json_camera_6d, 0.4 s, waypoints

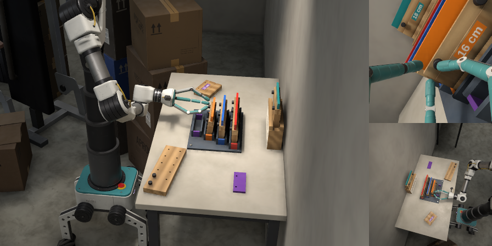R 99 -87 2376, 99 16 -4, -11 81 57, 24, tips 0 -19 199, 15 9 196, -17 9 200. Base. Camera 1381, 0 -82 -57
{"arm": {"position": [0.099, -0.087, 2.376], "rotation": [-0.122, 0.561, -0.819, -0.110, 0.813, 0.572], "gripper": 0.024, "thumb": [0.000, -0.019, 0.199], "index": [0.015, 0.009, 0.196], "middle": [-0.017, 0.009, 0.200]}, "base": [0.000, 0.000, 0.000]}

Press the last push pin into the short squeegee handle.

{"arm": {"position": [0.109, -0.089, 2.375], "rotation": [-0.115, 0.563, -0.819, -0.102, 0.813, 0.573], "gripper": 0.037, "thumb": [0.000, -0.026, 0.200], "index": [0.026, 0.016, 0.203], "middle": [-0.023, 0.013, 0.200]}, "base": [0.000, 0.000, 0.000]}
